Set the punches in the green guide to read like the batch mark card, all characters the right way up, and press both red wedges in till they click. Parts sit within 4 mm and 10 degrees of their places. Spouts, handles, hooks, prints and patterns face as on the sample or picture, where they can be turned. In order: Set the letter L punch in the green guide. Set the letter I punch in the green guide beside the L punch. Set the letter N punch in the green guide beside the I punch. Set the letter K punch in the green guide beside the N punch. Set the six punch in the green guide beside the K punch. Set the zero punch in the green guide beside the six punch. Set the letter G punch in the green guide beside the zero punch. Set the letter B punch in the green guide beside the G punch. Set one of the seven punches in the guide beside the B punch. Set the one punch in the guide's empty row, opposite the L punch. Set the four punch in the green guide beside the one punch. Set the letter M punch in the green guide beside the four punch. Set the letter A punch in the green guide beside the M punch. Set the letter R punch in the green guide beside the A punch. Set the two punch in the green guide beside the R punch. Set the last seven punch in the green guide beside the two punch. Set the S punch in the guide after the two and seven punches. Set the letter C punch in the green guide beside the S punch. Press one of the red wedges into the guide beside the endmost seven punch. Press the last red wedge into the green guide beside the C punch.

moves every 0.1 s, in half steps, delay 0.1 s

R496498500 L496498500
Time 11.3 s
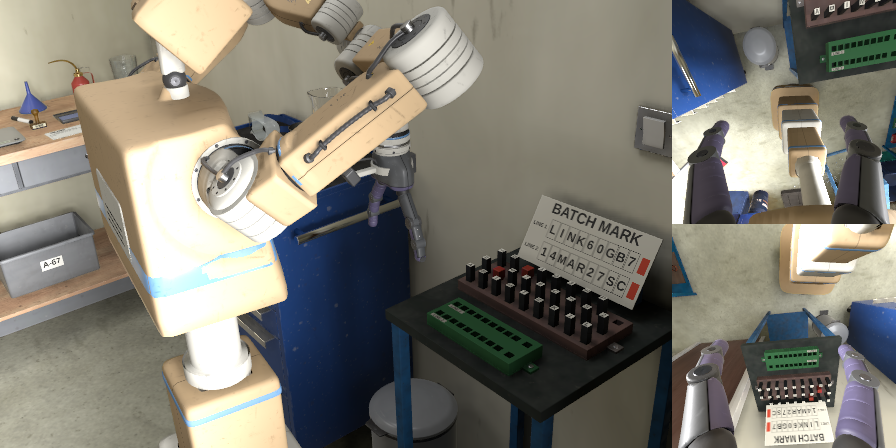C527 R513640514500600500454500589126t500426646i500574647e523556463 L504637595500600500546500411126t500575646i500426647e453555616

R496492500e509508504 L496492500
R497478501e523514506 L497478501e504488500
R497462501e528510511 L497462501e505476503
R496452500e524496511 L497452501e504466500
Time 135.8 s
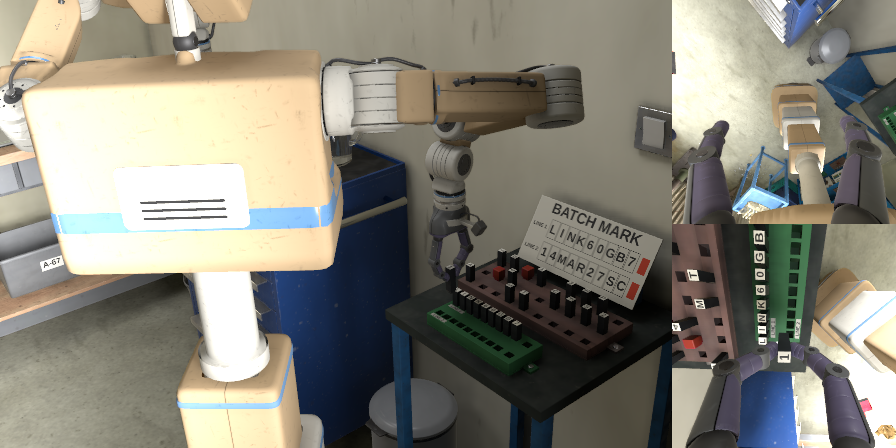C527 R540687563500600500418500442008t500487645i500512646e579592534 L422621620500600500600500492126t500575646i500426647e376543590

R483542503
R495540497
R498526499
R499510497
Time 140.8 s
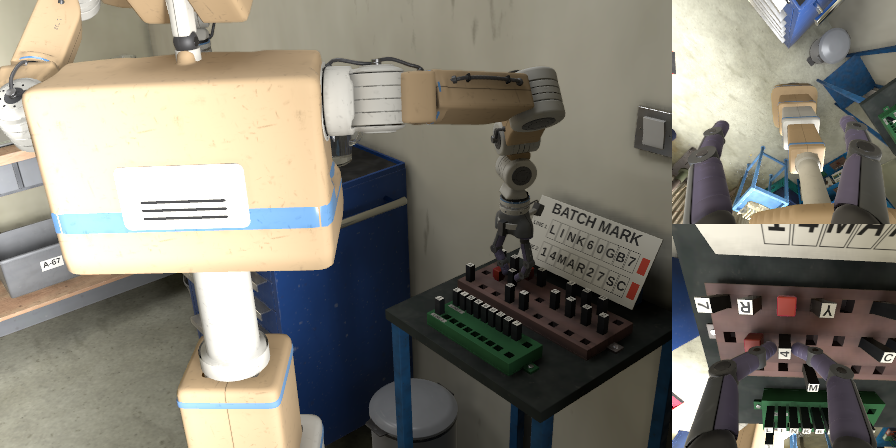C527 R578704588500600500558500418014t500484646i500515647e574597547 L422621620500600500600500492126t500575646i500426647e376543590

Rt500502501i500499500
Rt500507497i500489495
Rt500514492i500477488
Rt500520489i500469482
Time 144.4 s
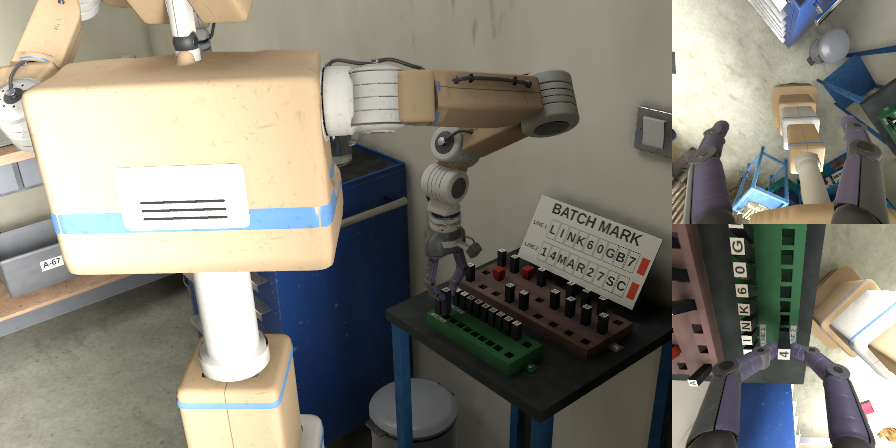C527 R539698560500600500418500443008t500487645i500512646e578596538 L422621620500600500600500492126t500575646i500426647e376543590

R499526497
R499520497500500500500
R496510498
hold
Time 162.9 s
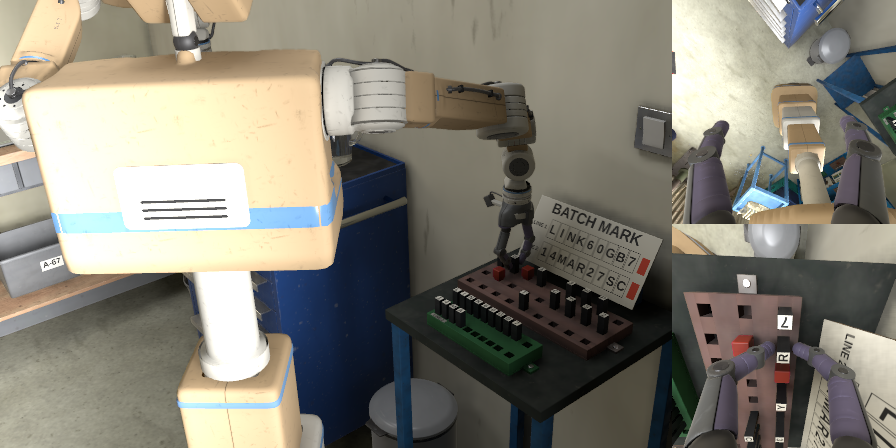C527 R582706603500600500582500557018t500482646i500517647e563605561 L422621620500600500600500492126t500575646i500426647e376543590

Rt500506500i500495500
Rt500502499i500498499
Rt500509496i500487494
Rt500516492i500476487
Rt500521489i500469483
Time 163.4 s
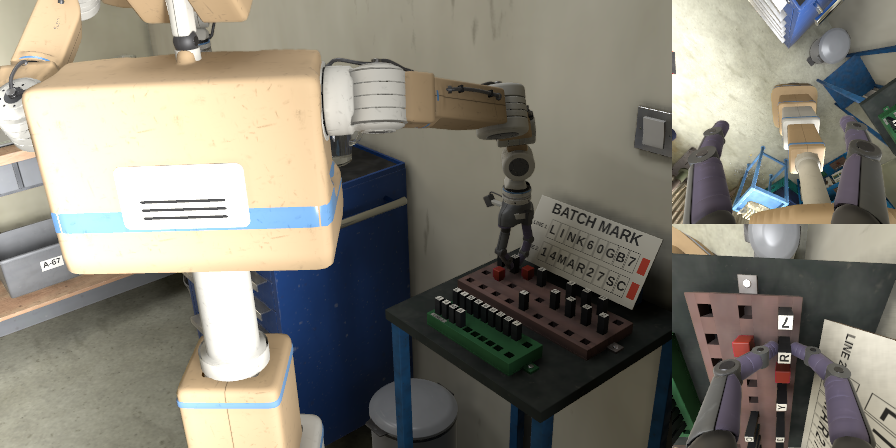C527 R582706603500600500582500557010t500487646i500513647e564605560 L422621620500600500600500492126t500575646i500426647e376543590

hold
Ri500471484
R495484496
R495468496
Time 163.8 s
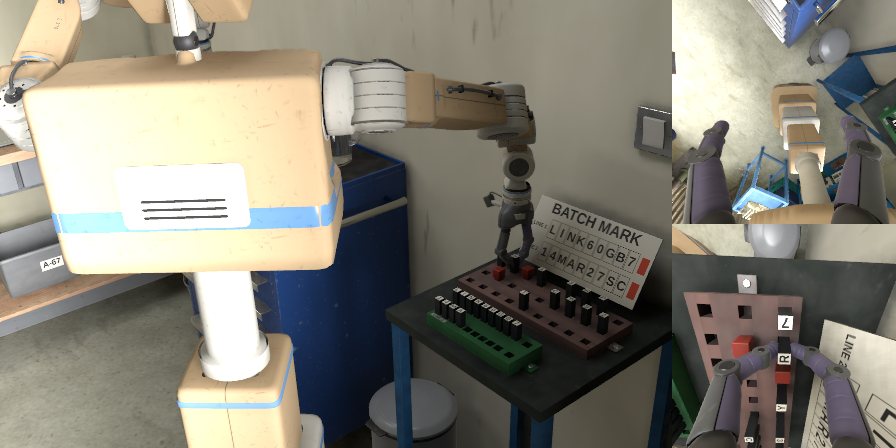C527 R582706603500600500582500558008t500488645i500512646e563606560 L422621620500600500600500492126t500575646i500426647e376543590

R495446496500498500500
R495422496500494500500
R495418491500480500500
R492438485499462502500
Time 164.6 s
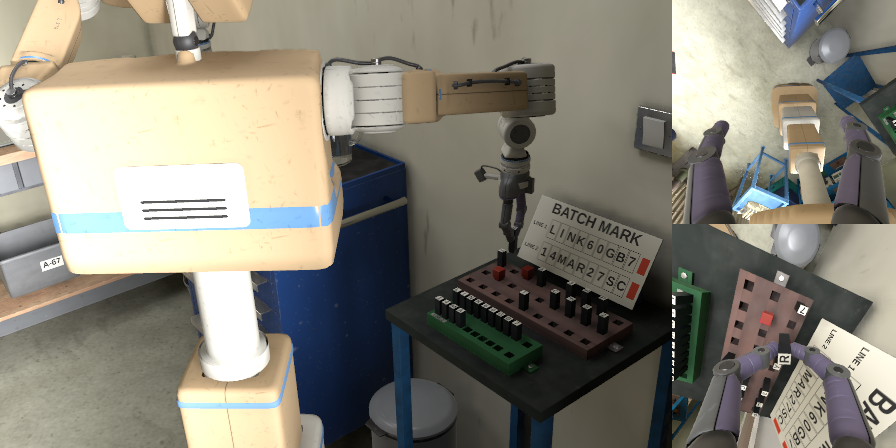C527 R580686598500600500553500585008t500488645i500512646e573594550 L422621620500600500600500492126t500575646i500426647e376543590

R467496447499430502500
R467496447500432500500
R466498449500430500500
R466498449499430502500
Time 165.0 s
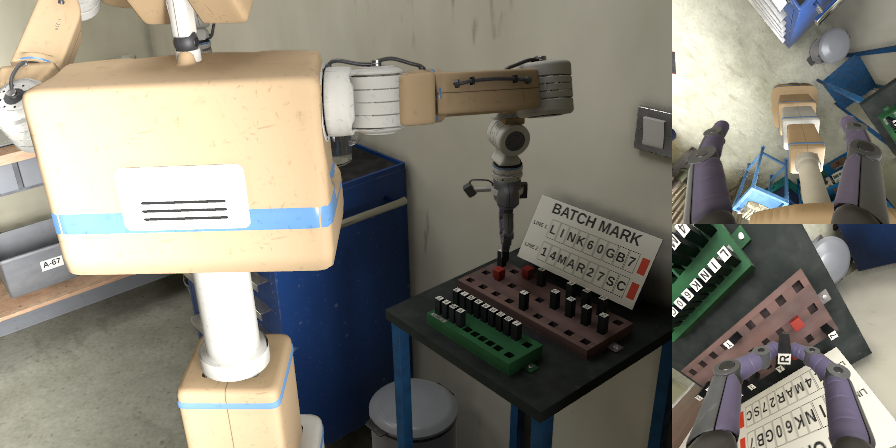C527 R573686588500600500502500600008t500488645i500512646e577591541 L422621620500600500600500492126t500575646i500426647e376543590

R468496450497432501500
R469496448498430499500
R467496447500430500500
R466496449500430500500
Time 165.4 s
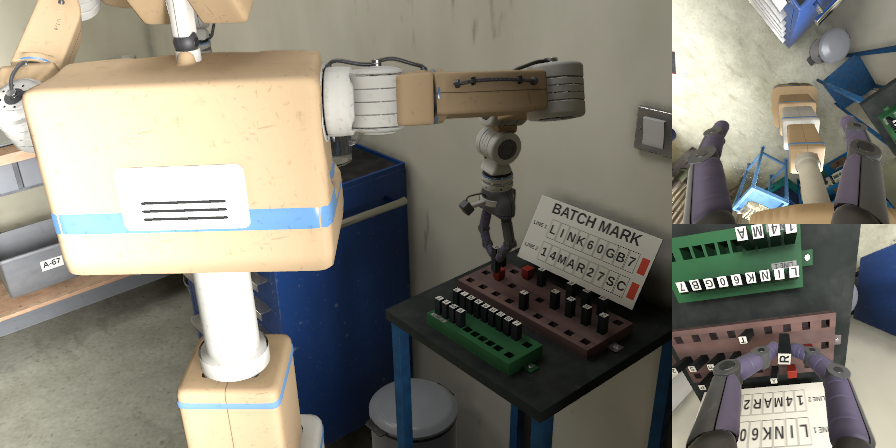C527 R566687577500600500450500587008t500488645i500512646e580590533 L422621620500600500600500492126t500575646i500426647e376543590

R467496447500430500500
R466496449499430502500
R466496449499428502500
R467498447500428500500
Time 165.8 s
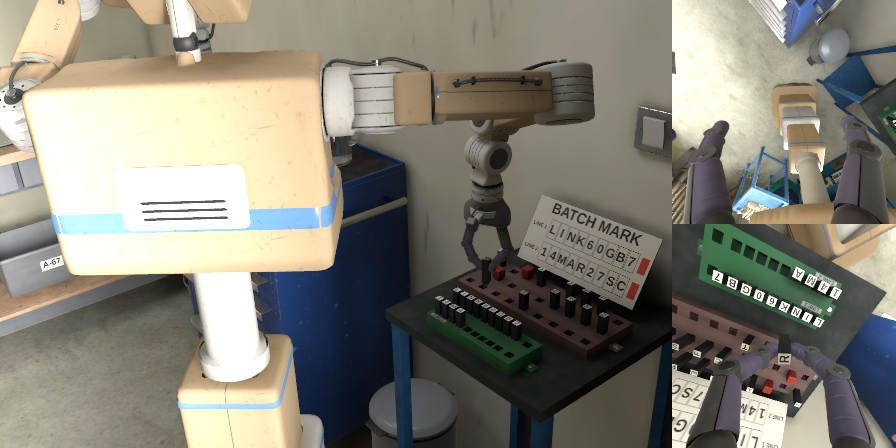C527 R559686566500600500413500549008t500488645i500512646e581589526 L422621620500600500600500492126t500575646i500426647e376543590

R468498450500432500500
R468496450498430499500
R472496456500430500500
R474498461499430502500
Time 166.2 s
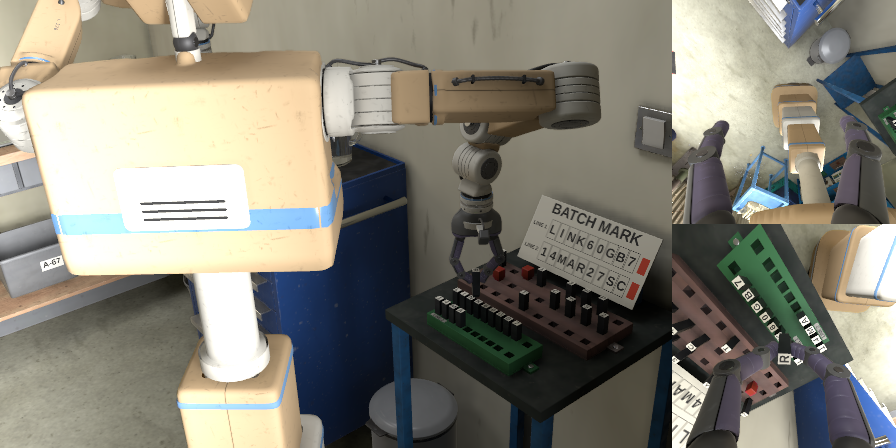C527 R553686555500600500400500497008t500488645i500512646e581588520 L422621620500600500600500492126t500575646i500426647e376543590

R479498468499436502500
R485500475500448500500
R490516484500462500500
R493538490500478500500
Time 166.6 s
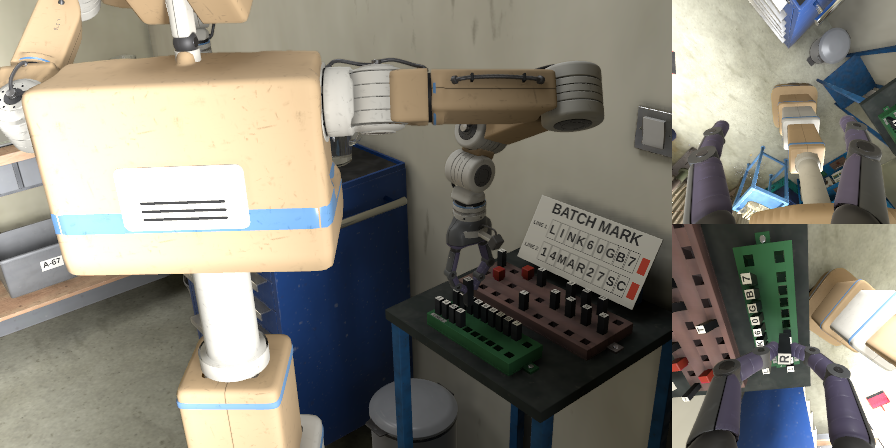C527 R548687549500600500413500451008t500488645i500512646e581588517 L422621620500600500600500492126t500575646i500426647e376543590

R495542496500492500500
R497532497
R498518499
hold
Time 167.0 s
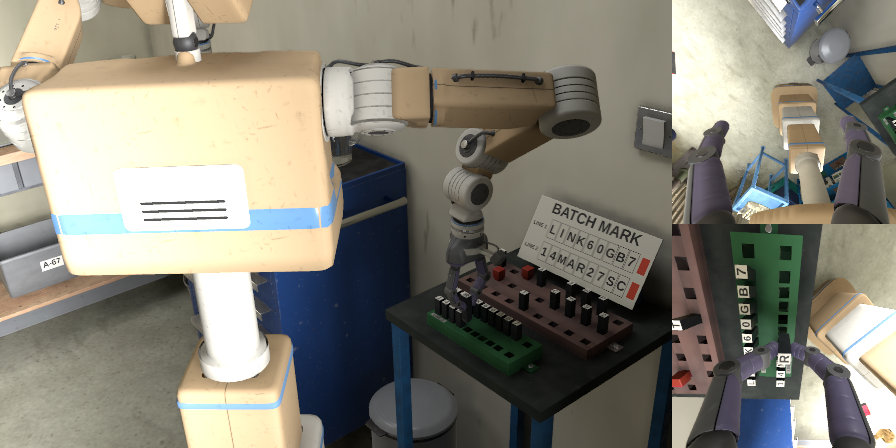C527 R548696548500600500418500442008t500488645i500512646e581591521 L422621620500600500600500492126t500575646i500426647e376543590

hold
R499496497
hold
hold
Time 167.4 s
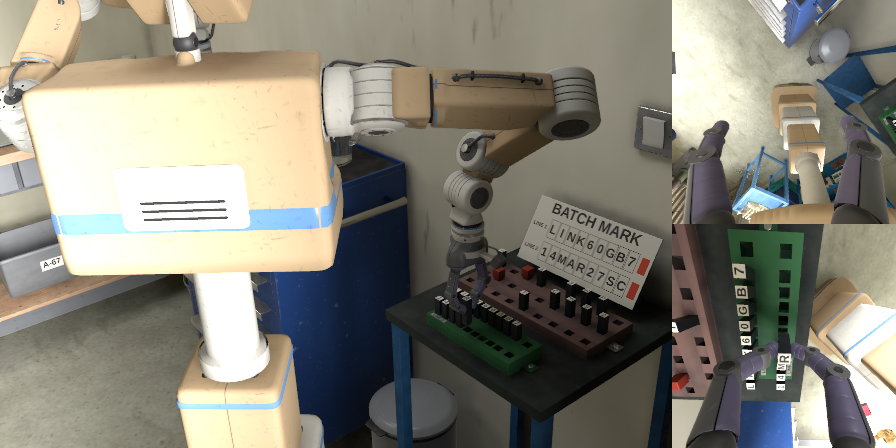C527 R548696548500600500418500443008t500488645i500512646e581591521 L422621620500600500600500492126t500575646i500426647e376543590

hold
hold
R497498501
hold
hold
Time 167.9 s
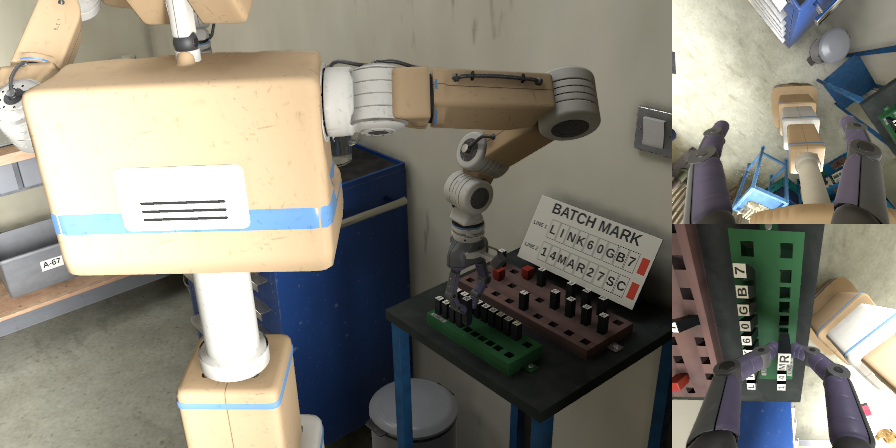C527 R548697548500600500418500443008t500488645i500512646e581591521 L422621620500600500600500492126t500575646i500426647e376543590

hold
R499504497
R499514497
R499522497
R499528497
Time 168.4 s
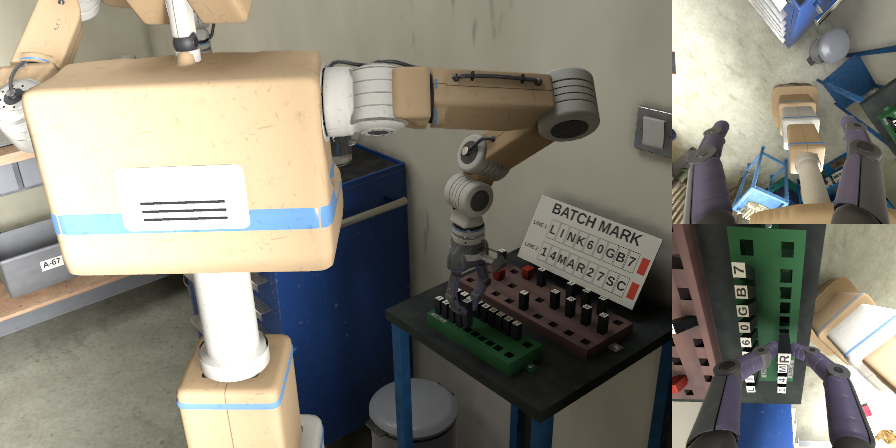C527 R548699548500600500418500443008t500488645i500512646e581592522 L422621620500600500600500492126t500575646i500426647e376543590

R499528497
R499522497
R497510497
hold
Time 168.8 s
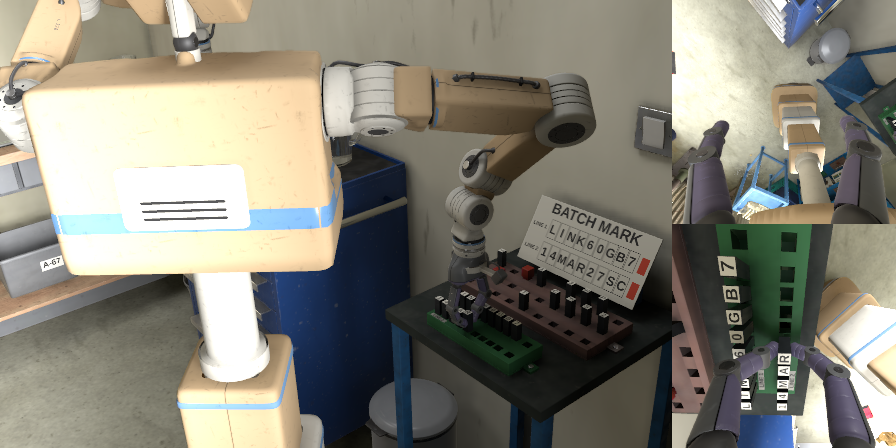C527 R548705548500600499418499443008t500488645i500512646e580595525 L422621620500600500600500492126t500575646i500426647e376543590

hold
R498498499t500515493i500477489
R498500499t500505498i500492497
R498496499t500499500i500501500
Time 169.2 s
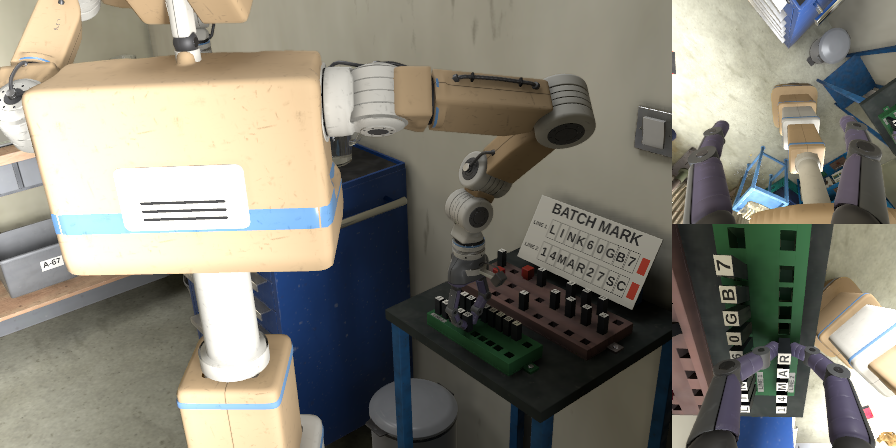C527 R548706548500600500418500443008t500488645i500512646e580596525 L422621620500600500600500492126t500575646i500426647e376543590

R497490497t500497500i500503500
R499478497t500497500i500503500
R501464498
R508458497
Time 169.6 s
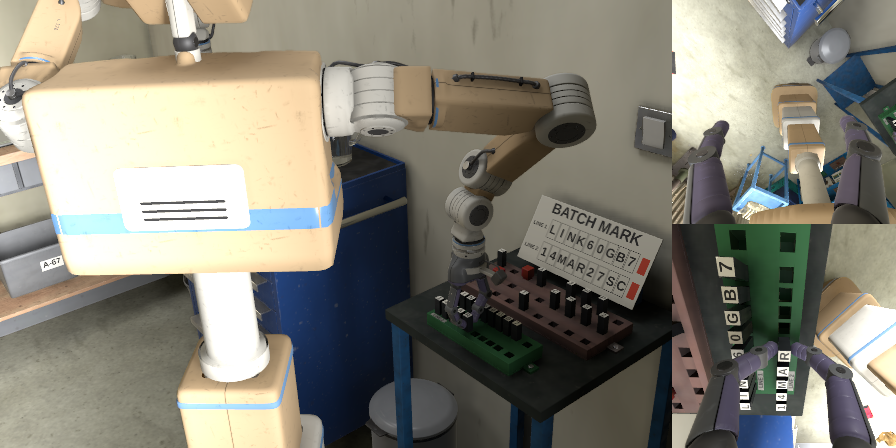C527 R548704548500600500418500443014t500485646i500515646e580595524 L422621620500600500600500492126t500575646i500426647e376543590

R520460494
R547474493t500499500i500501500
R575490491t500498500i500502500
R588496490
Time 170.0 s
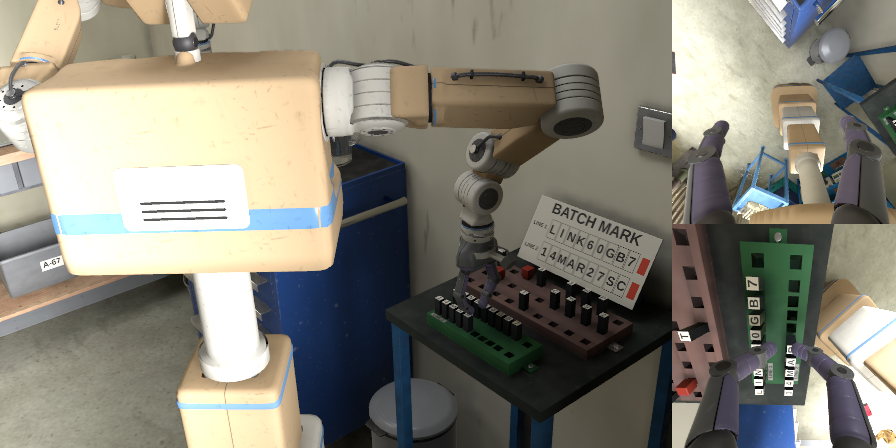C527 R554696547500600500418500443016t500483646i500516646e581589517 L422621620500600500600500492126t500575646i500426647e376543590

R596496487
R599496486501500498500
R596498487
R595498489
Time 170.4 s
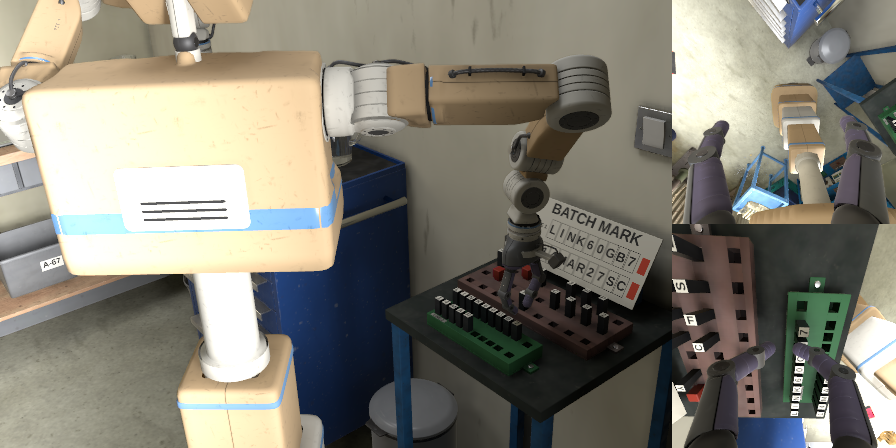C527 R575696545499600500418499443020t500482646i500518646e581584509 L422621620500600500600500492126t500575646i500426647e376543590

R598496488
R598496488
R589496488
R573498490
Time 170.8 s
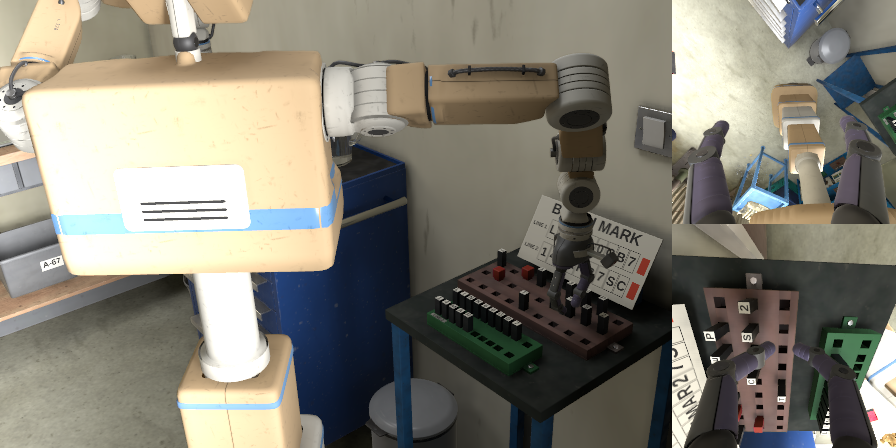C527 R597696542499600500418499443020t500482646i500518646e581584510 L422621620500600500600500492126t500575646i500426647e376543590

R553502491
R529520494
R511538496
R501538498
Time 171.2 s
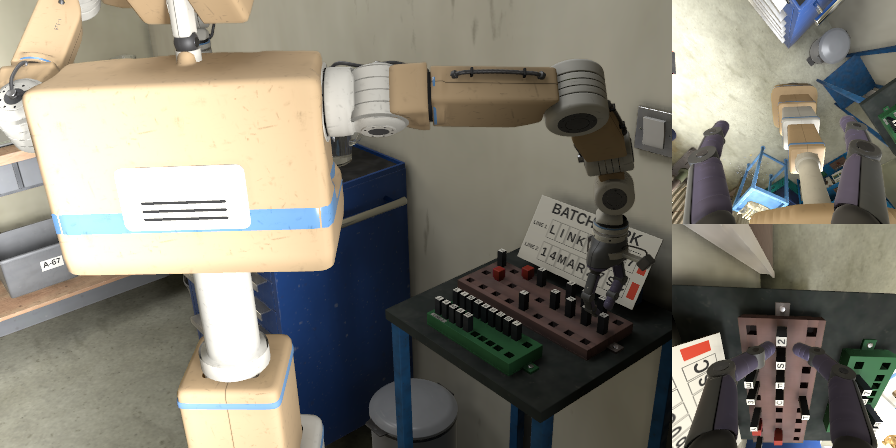C527 R610699541499600500418499443020t500482646i500518646e581588515 L422621620500600500600500492126t500575646i500426647e376543590

R498526499
R497510497
hold
hold
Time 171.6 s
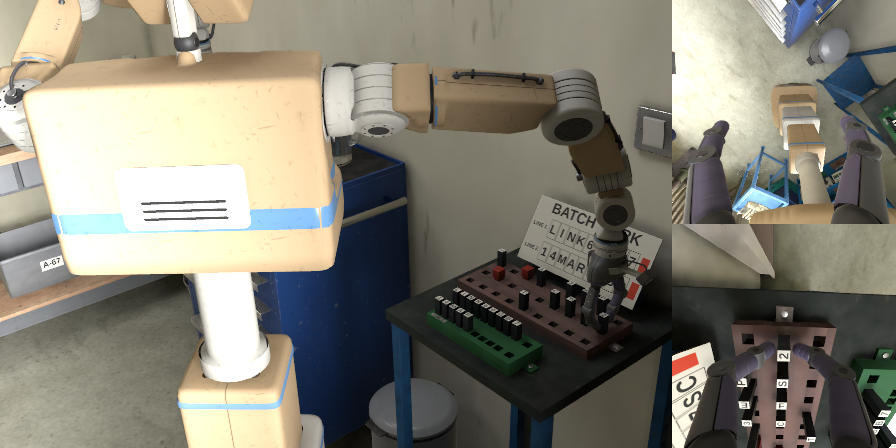C527 R611706541500600500418500443020t500482646i500518646e581592518 L422621620500600500600500492126t500575646i500426647e376543590

hold
Rt500504500i500496500
hold
Rt500504500i500496500
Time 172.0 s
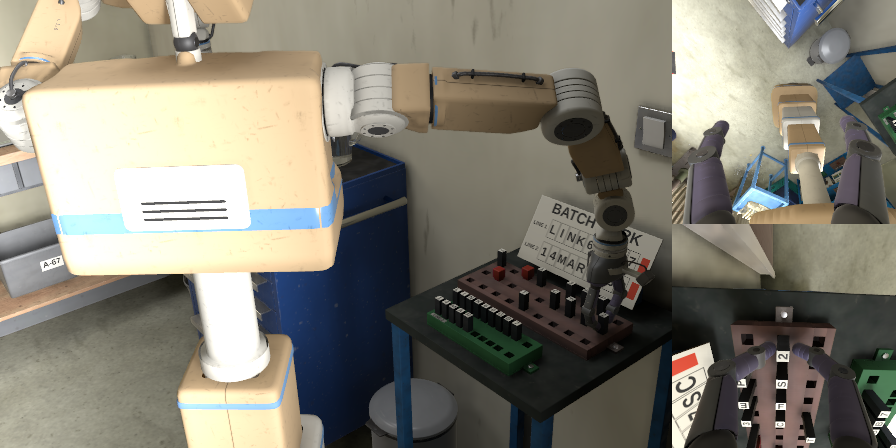C527 R611705541500600500418500443017t500483646i500517646e581592518 L422621620500600500600500492126t500575646i500426647e376543590

Rt500504500i500496500
Rt500504500i500496500
Rt500503499i500495498
Rt500510495i500483492
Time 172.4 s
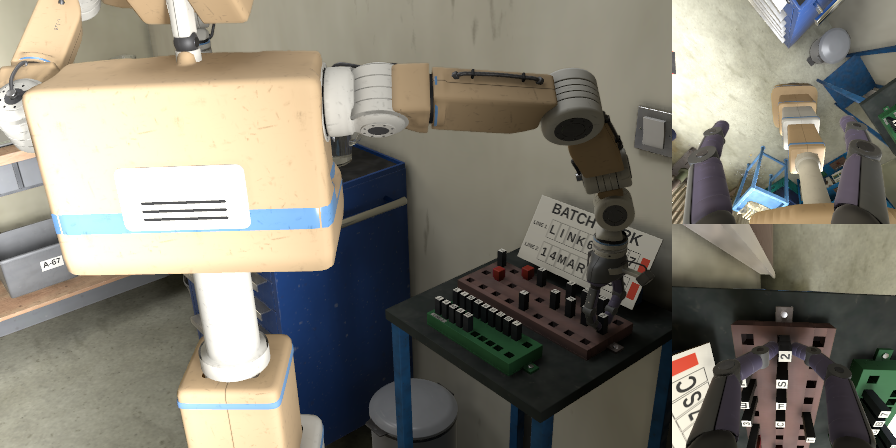C527 R611705541500600500418500443011t500486646i500514647e581592518 L422621620500600500600500492126t500575646i500426647e376543590

Rt500518490i500473485
Rt500520489i500471484
Rt500520490
R498492499
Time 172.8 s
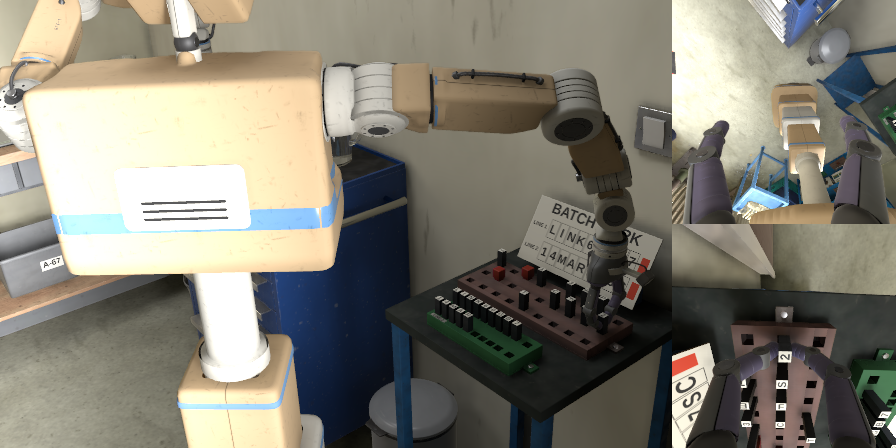C527 R611706541500600500418500443008t500488645i500513646e581592518 L422621620500600500600500492126t500575646i500426647e376543590

R498478499t500519491
R497460497
R495434497
R489418499
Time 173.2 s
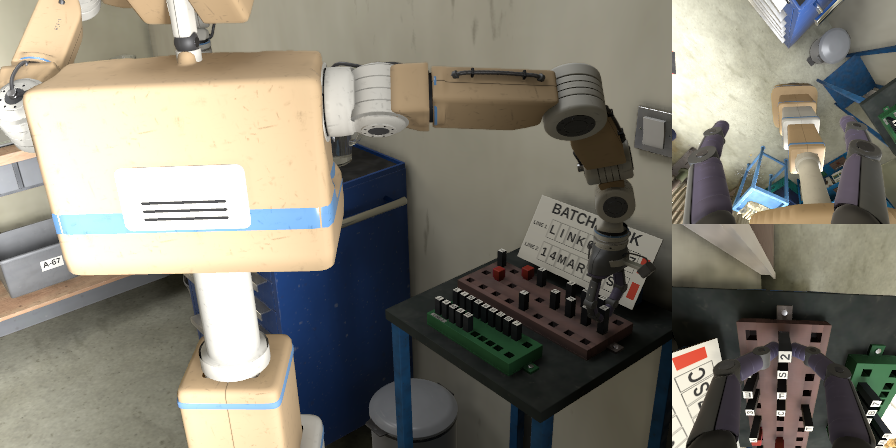C527 R611700541500600500418500443008t500488645i500513646e581589516 L422621620500600500600500492126t500575646i500426647e376543590

R471428500e496474456 Le507500499
R447450500
R421474503
R402490501
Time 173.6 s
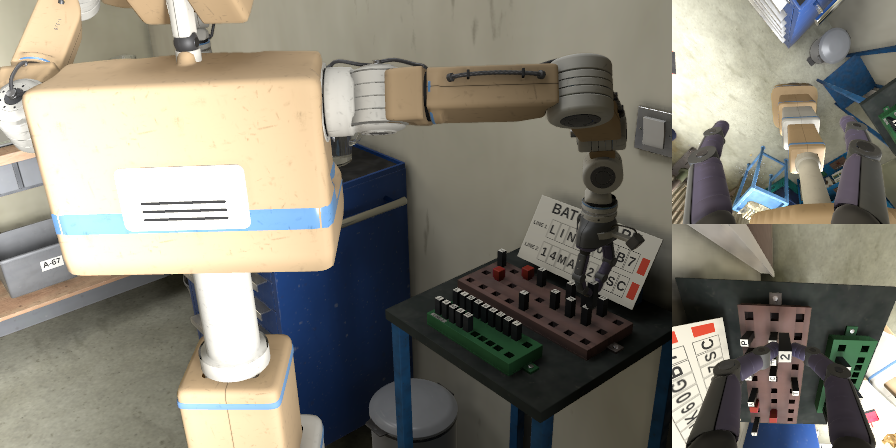C527 R603687541501600500418501443008t500488645i500513646e580582505 L422621620500600500600500492126t500575646i500426647e376543590

R393496503
R395498504
R395498504
R393496503
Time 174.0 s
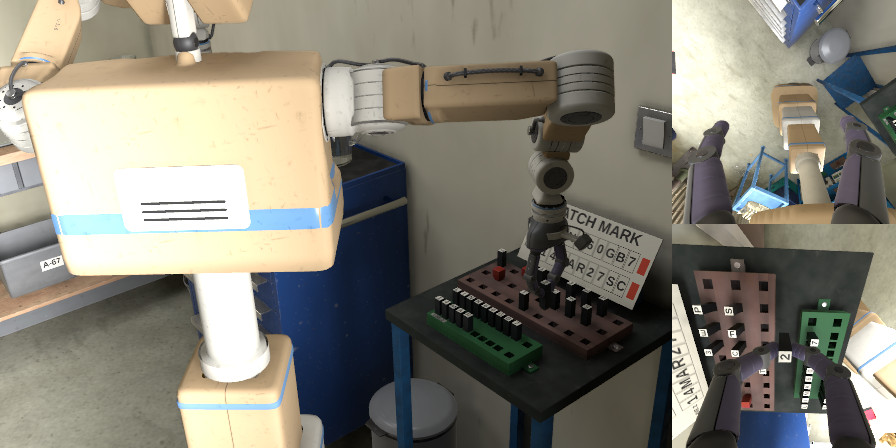C527 R580687542501600500418501443008t500488645i500513646e579580502 L422621620500600500600500492126t500575646i500426647e376543590

R393496503
R397498503
R413500502
R431506501
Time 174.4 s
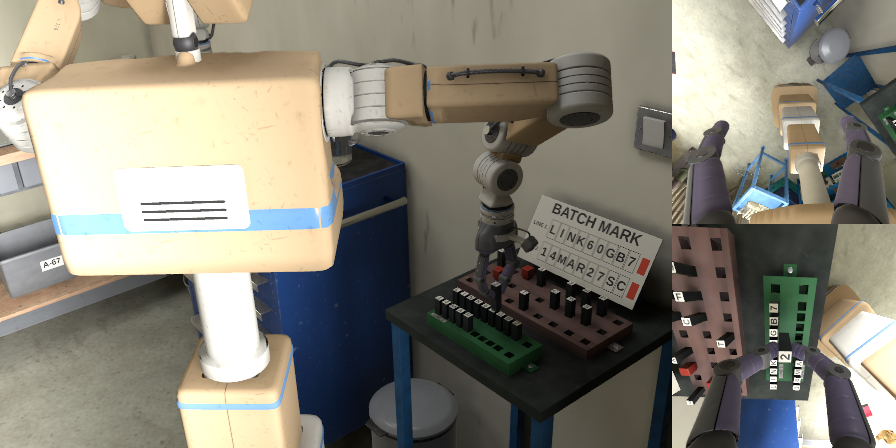C527 R558687544501600500418501443008t500488645i500513646e580582507 L422621620500600500600500492126t500575646i500426647e376543590

R461526499
R481544498
R495540497
R499524497
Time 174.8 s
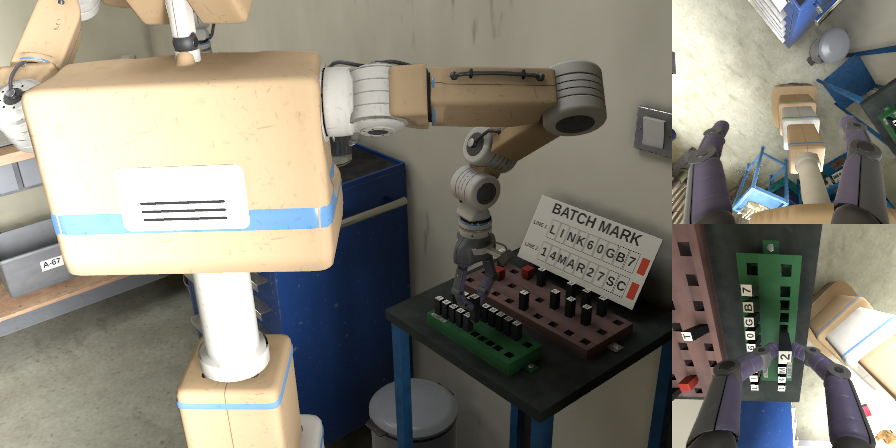C527 R551694544500600500418500443008t500488645i500513646e581588515 L422621620500600500600500492126t500575646i500426647e376543590

R499512497
hold
hold
hold
R496504498
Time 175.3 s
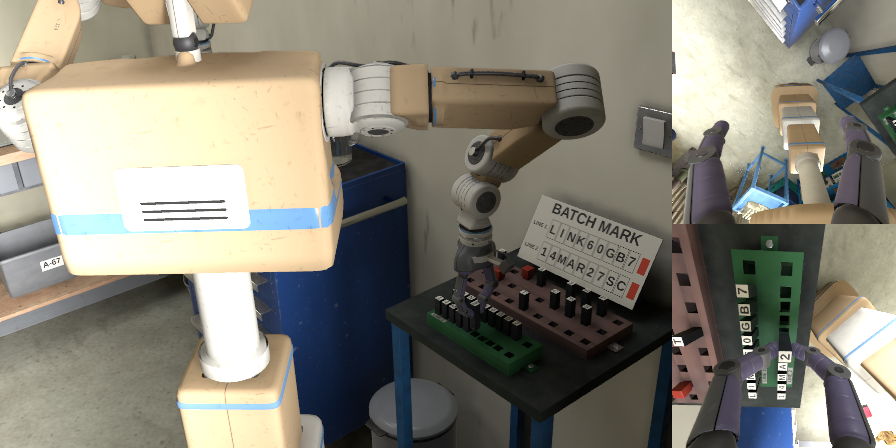C527 R551697544500600500418500443008t500488645i500513646e581589517 L422621620500600500600500492126t500575646i500426647e376543590

R496512498
R496520498
R497528497
R498526499
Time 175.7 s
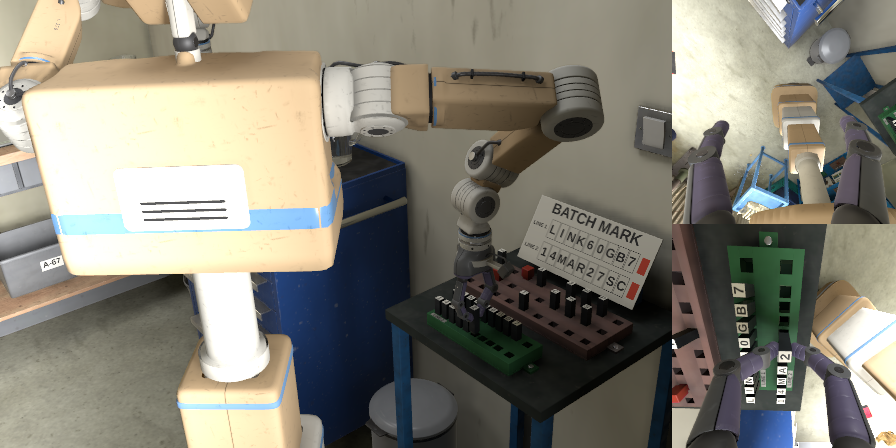C527 R551700544500600500418500443008t500488645i500513646e581591518 L422621620500600500600500492126t500575646i500426647e376543590

R499520497
R499510497
hold
R496496498
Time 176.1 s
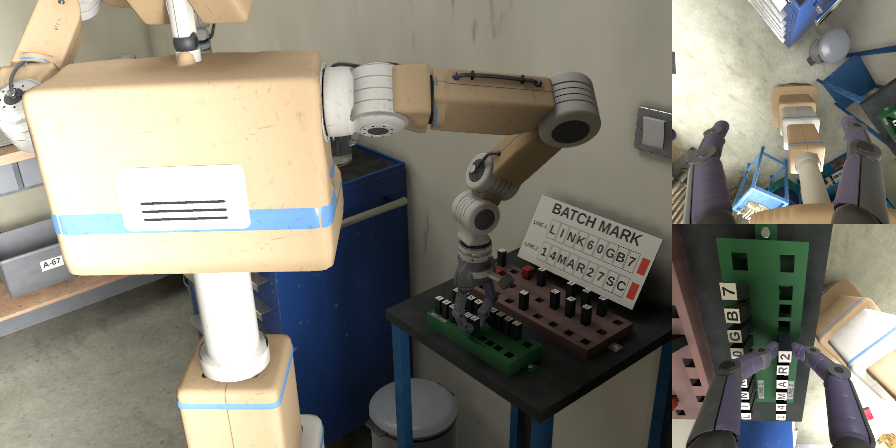C527 R551705544500600500418500443008t500488645i500513646e581594521 L422621620500600500600500492126t500575646i500426647e376543590

hold
Rt500514493i500477489
R498500499t500505498i500492497
Rt500499500i500501500
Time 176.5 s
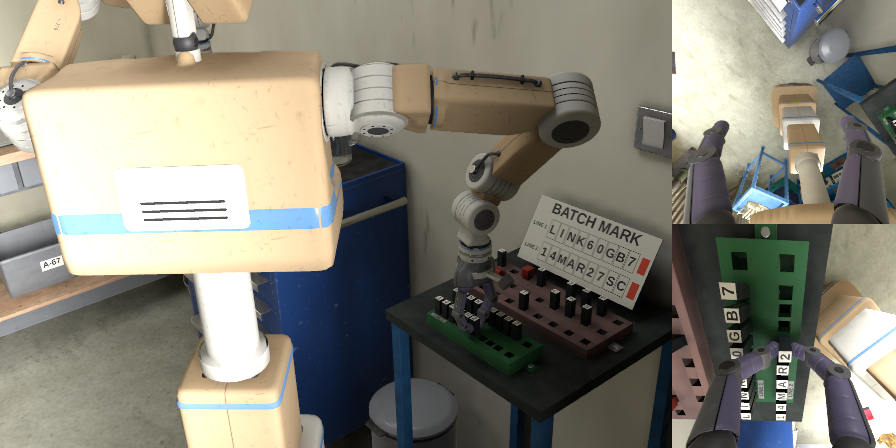C527 R551705544500600500418500443008t500488645i500513646e581594521 L422621620500600500600500492126t500575646i500426647e376543590

Rt500497500i500503500
R497490497t500497500i500503500
R497476497
R497462501
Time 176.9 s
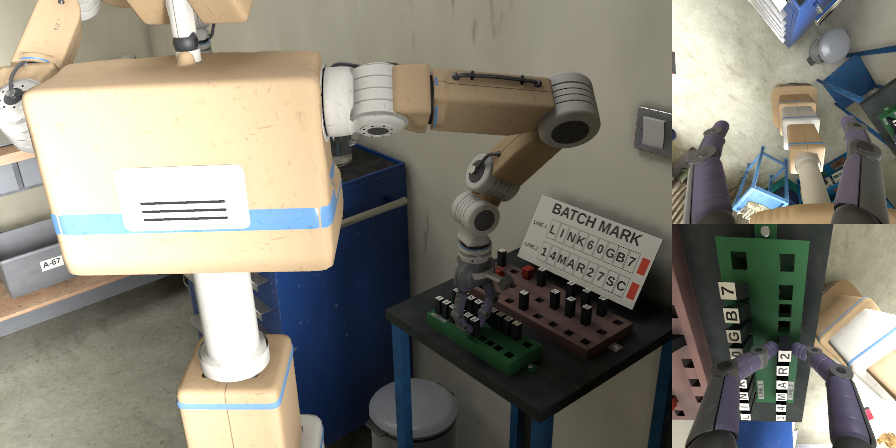C527 R551705544500600500418500443014t500485645i500515646e581594521 L422621620500600500600500492126t500575646i500426647e376543590

R504460511500508500500
R510462527500518500500
R519476555500536500500t500498500i500501500
R529492580500552500500
